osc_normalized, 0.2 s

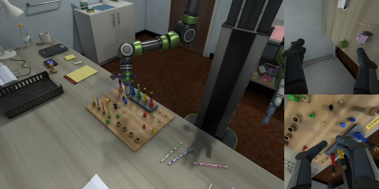R 484 -385 129, -3 0 -100, -77 -64 2, 21, tips 0 -19 146, 12 18 146, -12 19 147. L 546 222 406, 86 0 -51, -51 0 -86, 126, tips 0 75 145, 12 -74 147, -12 -74 147. Base. Camera 1047 142 775, -60 -46 -65, -60 80 -1

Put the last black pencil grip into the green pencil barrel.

[0.146, -0.192, -0.144, 0.008, -0.015, 0.052, 0.67, 0.000, 0.000, 0.000, 0.000, 0.000, 0.000, 0.000, 0.000, 0.000, -0.002, -0.001, 0.001, 0.000, 0.000, 0.000, -1.00, 0.000, 0.000, 0.000, 0.000, 0.000, 0.000, 0.000, 0.000, 0.000, 0.000, 0.000, 0.000]
